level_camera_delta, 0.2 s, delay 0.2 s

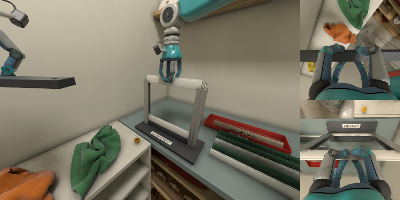R 83 71 425, 1 100 -3, -4 4 100, 11, tips 0 -12 122, 12 0 122, 0 13 122, -13 0 122. L -274 26 163, 1 100 1, 79 -1 61, 37, tips 0 25 122, 25 0 122, 0 -25 122, -24 0 122. Base. Head -12 21. Camera 364, 0 36 93, 100 0 0

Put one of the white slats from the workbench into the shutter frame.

R501553500502501502489t500518489i475500483m499474482r527500482 L500499500500500500485t499479490i477507489m493524488r530507483
